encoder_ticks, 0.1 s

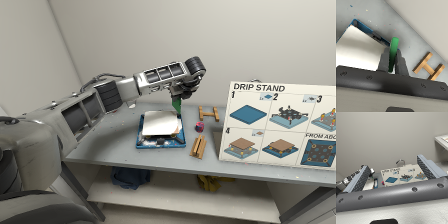R joints 102 61 -37 123 -97 76 39, 397 -179 585, 86 48 -19, 49 -87 0, 110. L joints 72 34 -68 72 -140 96 89, 603 321 142, 28 45 -85, 85 -53 0, 13. Torso joints 464. Base. Head 33 38. Camera 112 47 500, 66 43 -61, 55 -84 0
3206,2737,1631,3451,942,2917,2495,110,2864,2433,1276,2867,452,3145,3056,13,464,0,0,2048,2424,2479

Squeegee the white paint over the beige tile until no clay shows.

3206,2738,1631,3451,942,2917,2495,110,2842,2516,1282,2969,477,3102,2982,0,464,0,0,2048,2423,2477
